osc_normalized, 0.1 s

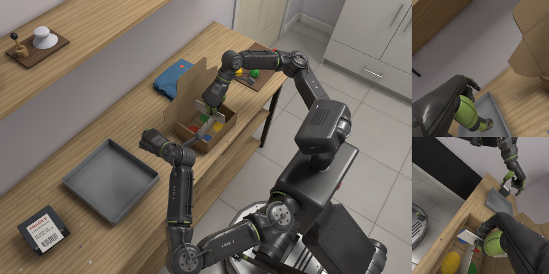R 462 -38 949, 0 1 -100, 2 100 1, 0, tips 15 39 124, 25 51 125, 7 52 125, -10 43 56, -22 42 51. L 528 255 998, 41 -5 -91, -90 11 -42, 49, tips 15 -3 124, 15 -90 125, 6 -43 74, -10 -40 66, -22 -39 60. Base. Camera -9 693 2015, 33 -47 -82, -80 -61 3

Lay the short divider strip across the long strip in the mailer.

[0.016, 0.003, -0.046, 0.000, 0.000, 0.000, 1.00, 0.000, 0.000, 0.000, 0.000, 0.000, 0.000, 0.000, 0.000, 0.000, 0.000, 0.000, 0.000, 0.000, 0.000, 0.000, 0.000, 0.000, 0.000, 0.000, 0.000, 0.000, -0.01, 0.000, 0.000, 0.000, 0.000, 0.000, 0.000, 0.000, 0.000, 0.000, 0.000, 0.000, 0.000, 0.000, 0.000, 0.000, 0.000, 0.000, 0.000]
